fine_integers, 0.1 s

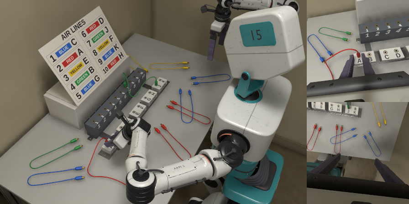R 307 -316 304, 0 0 -100, 0 -100 0, 128. L 544 249 77, 64 0 -77, 1 -100 0, 27. Base. Camera -19 857 1173, 34 -60 -72, -87 -50 1
30661,-31642,30372,-31413,24,-2,12800,54358,24865,7668,-29517,-81,-10667,2749,0,0,0

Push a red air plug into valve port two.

30636,-31648,30380,-31414,24,-12,12800,51703,25888,11390,-30268,-28,-7953,2749,0,1,0
